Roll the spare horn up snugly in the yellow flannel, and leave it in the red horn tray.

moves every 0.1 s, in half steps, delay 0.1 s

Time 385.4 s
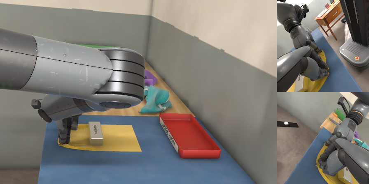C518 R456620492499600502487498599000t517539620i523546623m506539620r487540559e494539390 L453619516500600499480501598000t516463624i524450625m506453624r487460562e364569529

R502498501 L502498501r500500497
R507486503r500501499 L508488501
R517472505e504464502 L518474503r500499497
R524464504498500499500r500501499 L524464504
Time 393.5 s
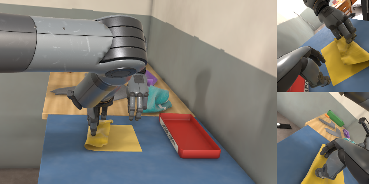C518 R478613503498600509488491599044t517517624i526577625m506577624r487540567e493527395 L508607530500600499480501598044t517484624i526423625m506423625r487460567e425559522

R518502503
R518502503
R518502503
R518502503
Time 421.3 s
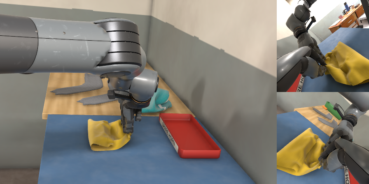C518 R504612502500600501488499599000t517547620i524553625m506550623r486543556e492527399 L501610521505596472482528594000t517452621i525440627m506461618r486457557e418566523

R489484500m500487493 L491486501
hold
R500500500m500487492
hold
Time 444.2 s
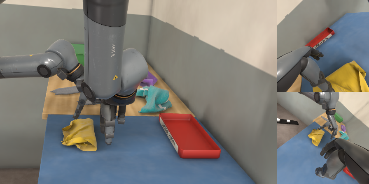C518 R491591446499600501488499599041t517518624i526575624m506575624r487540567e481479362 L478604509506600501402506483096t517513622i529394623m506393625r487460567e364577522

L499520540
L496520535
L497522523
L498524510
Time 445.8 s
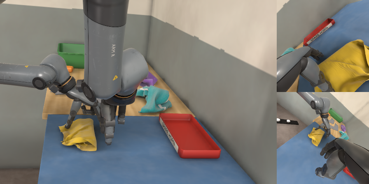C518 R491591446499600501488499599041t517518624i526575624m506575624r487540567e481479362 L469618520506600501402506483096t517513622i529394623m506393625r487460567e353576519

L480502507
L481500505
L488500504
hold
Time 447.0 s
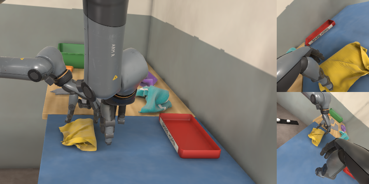C518 R491591446499600501488499599041t517518624i526575624m506575624r487540567e481479362 L467611518504600501402504482072t517497626i528409625m506407625r487460567e350573520

L518486462498500504500t500500499i500499500m500500499
L518492462498500504500t500496500i500505500m500507499r500500499
L517504470498500504500t500500499i500501500m500502500r500500499
L513518479t500499499r500500501
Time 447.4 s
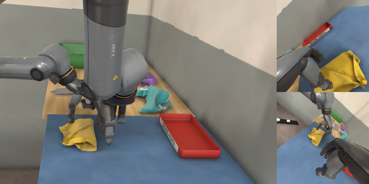C518 R491591446499600501488499599041t517518624i526575624m506575624r487540567e481479362 L470609510501600500402501482066t517495624i527413625m506412624r487460566e357575521

L507526488t500495500i500502500m500503500r500500499
L504526495t500499500i500499500m500500501r500500501
L501528498
L498526499r500500501
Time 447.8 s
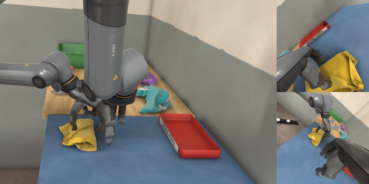C518 R491591446499600501488499599041t517518624i526575624m506575624r487540567e481479362 L472615508500600500402500482063t517493624i527413625m506413625r487460567e360578520

L498516499
L500504500
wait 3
Lt500497500i500503500m500503500
Lt500495500i499505500m500505500
Lt500495500i499505500
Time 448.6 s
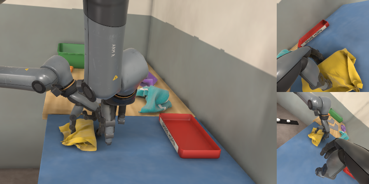C518 R491591446499600501488499599041t517518624i526575624m506575624r487540567e481479362 L472617508500600500402500482065t517494624i527413625m506413625r487460567e359579519

Lt500495500i499505500m500505499
Lt500496500i500505500m500505500
Lt500496500i500505500m500505500
Lt500496500i500505500m500505500
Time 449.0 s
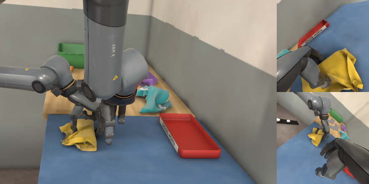C518 R491591446499600501488499599041t517518624i526575624m506575624r487540567e481479362 L472617508500600500402500482052t517488624i527419625m506419625r487460567e359579519

Lt500496500i500505500m500505500
Lt500496500i500505500m500505500
Lt500496500i500505500m500505500
Lt500496500i500505500m500506500
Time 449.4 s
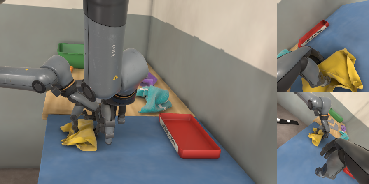C518 R491591446499600501488499599041t517518624i526575624m506575624r487540567e481479362 L472617508500600500402500482042t517483624i526425625m506425625r487460567e359579519

Lt500495500i500505500m500506500
Lt500499500i499506500m500506500
Li499506500m500507499
Li499507500m500502499
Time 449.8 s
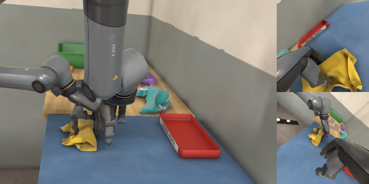C518 R491591446499600501488499599041t517518624i526575624m506575624r487540567e481479362 L472617508500600500402500482040t517485624i526428625m506429626r487460567e359579519

Lt500497500i499508499
Lt500497500i499507499
Lt501488499i499509498m500507498r500500498
Lt502477496i499513496m500511496r500500497
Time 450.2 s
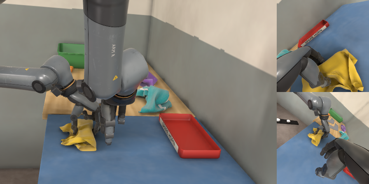C518 R491591446499600501488499599041t517518624i526575624m506575624r487540567e481479362 L472617508500600500402500482040t516487624i526431626m506430625r487460567e359579519

Lt503469493i499517495m500514495r500500497
Lm500514495r500500497
Lr500500497
L500496500m500515495r500500497
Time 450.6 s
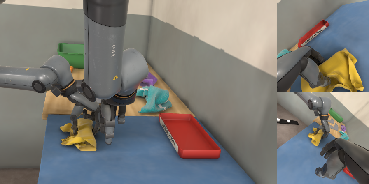C518 R491591446499600501488499599041t517518624i526575624m506575624r487540567e481479362 L472617508500600500402500482038t516486624i525431625m506431625r487460563e359579519

L500482500t503469493r500500497
L502464501i499518495r500500497
L508444501502500496500m500515495
L516432502503502493500r500499498
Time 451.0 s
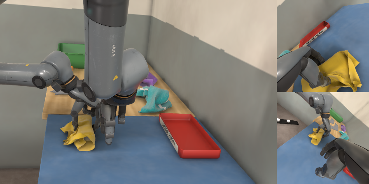C518 R491591446499600501488499599041t517518624i526575624m506575624r487540567e481479362 L472613508500600500402500482038t516486624i525432625m506431625r487460559e360578520

L536436506502502490500t503468492m500516494r500499498
L559446509502502490500
L579462513502500490500r500499499
L589478515502500490500
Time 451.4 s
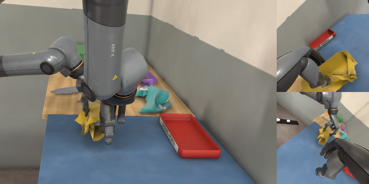C518 R491591446499600501488499599041t517518624i526575624m506575624r487540567e481479362 L482600510507600501402507483038t516486624i525432625m506432625r487459557e367577523

R501500498 L593486514502502490500r500499499
L591486516502502490500
L591486516502500490500
L593486516502500490500
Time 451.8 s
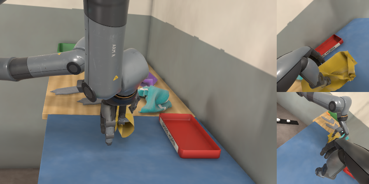C518 R491591446499600501488499599041t517518624i526575624m506575624r487540567e481479362 L503597513514599502402514484038t516486624i525432625m506432625r486457556e384578524

L591486516503500488500
L591486516503500488500
L586490516502502490500
L579494513502502490500
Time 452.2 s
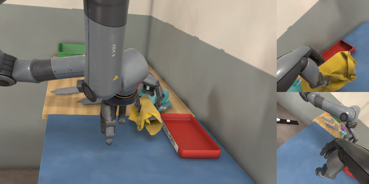C518 R491591446499600501488499599041t517518624i526575624m506575624r487540567e481479362 L523595516521598503404521485038t516487624i525432625m506432625r486457556e401578522

L571498512501500492500
L565500511500500494500
L563502511502500494500
L561506510502500494500
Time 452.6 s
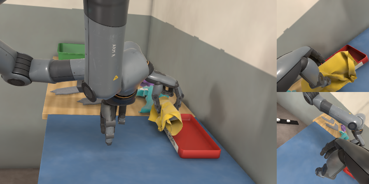C518 R491591446499600501488499599041t517518624i526575624m506575624r487540567e481479362 L539595519525597503404526485038t516487624i525432625m506432625r486457556e414575518

L561506510500500494500
L561504510500500494500
L553504509502500494500i499518495
L541502506502500494500
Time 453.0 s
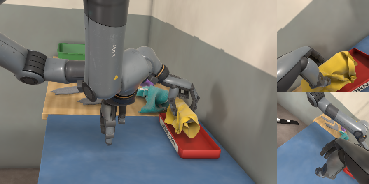C518 R491591446499600501488499599041t517518624i526575624m506575624r487540567e481479362 L553597521529596504405529486038t516487624i525432625m506432625r486457556e426571513

L523500503
Lt503467492
L497496501
hold
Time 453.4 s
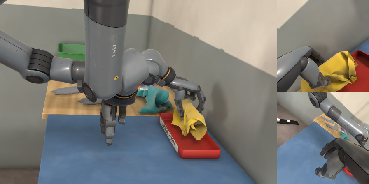C518 R491591446499600501488499599041t517518624i526575624m506575624r487540567e481479362 L558597522531595505406531486038t516487624i525432626m506432625r486457556e431569510

hold
hold
L498496499
L498494499
